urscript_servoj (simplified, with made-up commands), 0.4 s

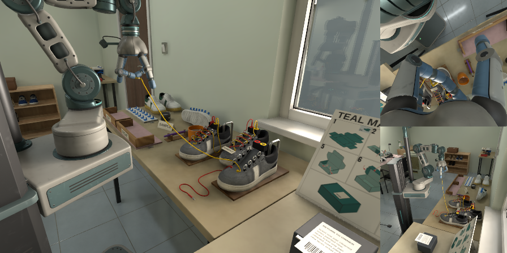R joints -54 80 -32 128 0 84 -22, 320 58 326, 0 0 -100, 100 -6 0, 0, tips 0 -7 127, 98 0 156, 0 7 127, -97 0 156. Torso joints 588. Base. Camera -229 -583 456, 77 54 -35, 58 -82 0
servoj([-0.9448, 1.3911, -0.5567, 2.2325, -0.0083, 1.4656, -0.3782])
rq_move(255)
set_thumb([0.000, -0.007, 0.127])
set_index([0.098, 0.000, 0.156])
set_middle([0.000, 0.007, 0.127])
set_ring([-0.097, 0.000, 0.156])
set_torso([0.588])
set_base([0.000, 0.000, 0.0000])

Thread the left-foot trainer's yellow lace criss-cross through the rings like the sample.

servoj([-0.7140, 1.4472, -0.3909, 2.2234, -0.0006, 1.3090, -0.1717])
set_thumb([0.000, 0.000, 0.119])
set_middle([0.000, -0.004, 0.117])
set_base([0.000, 0.000, -0.0002])
